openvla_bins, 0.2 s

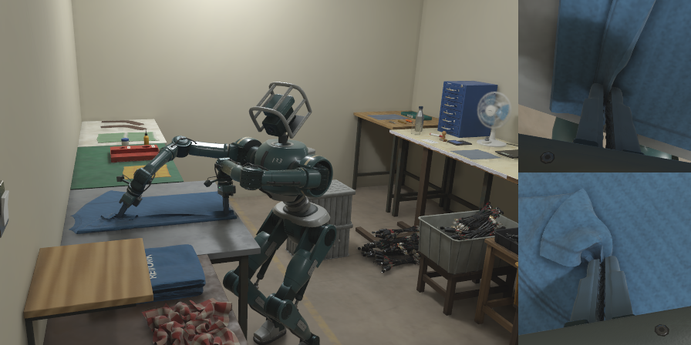R -601 181 2148, -53 79 31, 14 -28 95, 4. L -148 172 2216, 4 99 10, -29 -8 95, 5. Base. Camera 1639, 2 -96 -29

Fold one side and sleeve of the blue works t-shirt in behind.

127 127 132 128 127 125 2 127 128 131 133 128 130 15 128 128 128
